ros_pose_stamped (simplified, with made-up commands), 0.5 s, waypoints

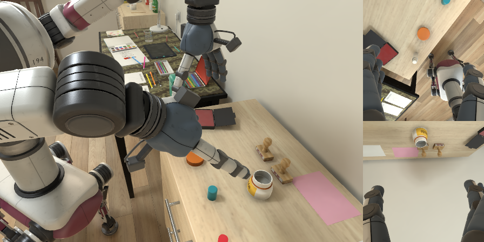R 794 6 1108, 38 67 -64, -84 54 6, 126, tips 0 -76 145, 23 103 129, 0 74 147, -23 103 129. L 679 182 1109, 0 0 -100, -27 -96 0, 126, tips 0 76 145, 23 -74 147, 0 -74 147, -23 -74 147. Camera 896 -297 1391, -38 70 -61, 88 48 0
right_pose: {position: {x: 0.7940, y: 0.0058, z: 1.1081}, orientation: {x: -0.423, y: 0.800, z: 0.229, w: 0.358}}
right_gripper: {position: 0.1261}
right_thumb: {thumb_x: 0.0000, thumb_y: -0.0755, thumb_z: 0.1450}
right_index: {index_x: 0.0230, index_y: 0.1026, index_z: 0.1293}
right_middle: {middle_x: 0.0000, middle_y: 0.0736, middle_z: 0.1467}
right_ring: {ring_x: -0.0230, ring_y: 0.1026, ring_z: 0.1292}
left_pose: {position: {x: 0.6788, y: 0.1824, z: 1.1086}, orientation: {x: 0.991, y: -0.136, z: -0.001, w: 0.001}}
left_gripper: {position: 0.1261}
left_thumb: {thumb_x: 0.0000, thumb_y: 0.0757, thumb_z: 0.1449}
left_index: {index_x: 0.0230, index_y: -0.0741, index_z: 0.1465}
left_middle: {middle_x: 0.0000, middle_y: -0.0741, middle_z: 0.1465}
left_ring: {ring_x: -0.0230, ring_y: -0.0741, ring_z: 0.1465}

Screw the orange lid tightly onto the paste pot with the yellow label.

right_pose: {position: {x: 0.8169, y: 0.0070, z: 1.1075}, orientation: {x: -0.443, y: 0.768, z: 0.231, w: 0.401}}
right_thumb: {thumb_x: 0.0000, thumb_y: -0.0753, thumb_z: 0.1451}
right_index: {index_x: 0.0230, index_y: 0.1029, index_z: 0.1291}
right_ring: {ring_x: -0.0230, ring_y: 0.1029, ring_z: 0.1291}
left_pose: {position: {x: 0.6787, y: 0.1826, z: 1.1086}, orientation: {x: 0.991, y: -0.136, z: -0.001, w: 0.001}}
